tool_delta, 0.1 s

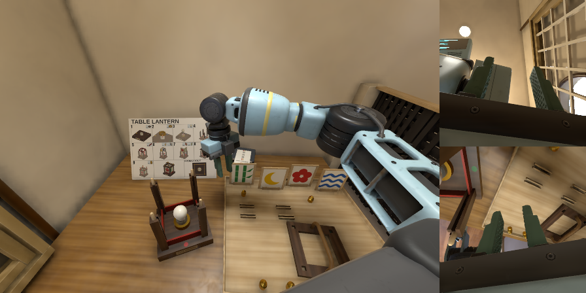R 16 371 396, 13 98 -15, 80 -2 60, 28. L -284 404 -73, -19 -88 44, -96 7 -26, 52. Base. Camera 1455, 0 57 82, 100 0 0

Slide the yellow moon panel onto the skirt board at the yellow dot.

R491550516498500481500 L500500500 B500500500
